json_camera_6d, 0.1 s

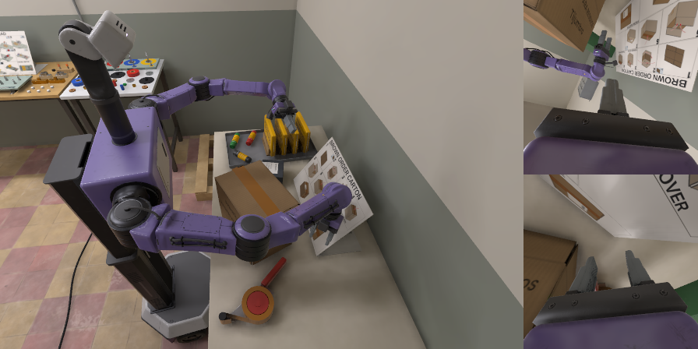R 216 231 938, -11 79 61, 85 39 -35, 52. L 128 -187 1049, 33 89 -33, 85 -13 51, 0. Base. Camera 961, 1 -69 -72
{"right": {"position": [0.216, 0.231, 0.938], "rotation": [0.511, -0.478, 0.714, 0.852, 0.389, -0.350], "gripper": 0.052}, "left": {"position": [0.128, -0.187, 1.049], "rotation": [-0.409, 0.446, 0.796, 0.852, -0.125, 0.508], "gripper": 0.000}, "base": [0.000, 0.000, 0.000]}

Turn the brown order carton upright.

{"right": {"position": [0.213, 0.230, 0.936], "rotation": [0.512, -0.481, 0.711, 0.852, 0.386, -0.352], "gripper": 0.052}, "left": {"position": [0.124, -0.188, 1.046], "rotation": [-0.405, 0.447, 0.798, 0.853, -0.129, 0.506], "gripper": 0.000}, "base": [0.001, 0.000, 0.001]}
